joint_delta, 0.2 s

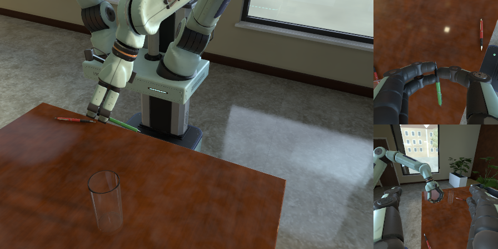R joints -4 12 -15 103 42 95 -51, 567 -108 412, 19 98 -9, 98 -20 -9, 152, tips 0 -92 177, 15 90 178, -15 90 178. L joints 25 24 37 101 -39 52 28, 638 187 161, 29 -31 -91, -91 -40 -15, 2, tips 0 14 158, 15 -9 160, -15 -10 160. Torso joints 350. Camera 1138 612 604, -76 -27 -59, -38 92 6

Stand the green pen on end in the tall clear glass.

R500500500501500499500500 L571484541483591440468498t500498499i500501499m500501499
